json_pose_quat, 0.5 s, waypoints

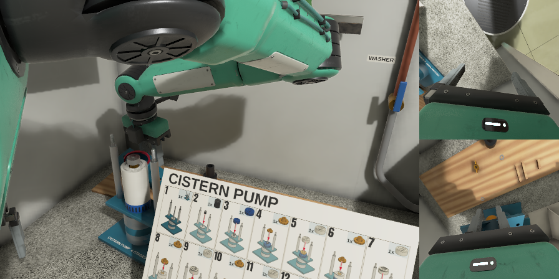R 559 -344 949, 7 -13 -99, -84 -54 1, 32. L 349 3 941, 0 0 -100, 0 100 0, 110. Base. Camera -204 -198 1402, 83 -32 -46, -36 -93 0
{"right": {"position": [0.559, -0.344, 0.949], "rotation": [0.039, 0.874, -0.480, 0.064], "gripper": 0.032}, "left": {"position": [0.349, 0.003, 0.941], "rotation": [0.002, 0.000, -1.000, -0.001], "gripper": 0.110}, "base": [0.000, 0.000, 0.000]}

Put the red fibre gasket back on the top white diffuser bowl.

{"right": {"position": [0.566, -0.342, 0.927], "rotation": [0.027, 0.879, -0.473, 0.053]}, "left": {"position": [0.347, 0.003, 0.942], "rotation": [0.001, 0.000, -1.000, -0.001]}}
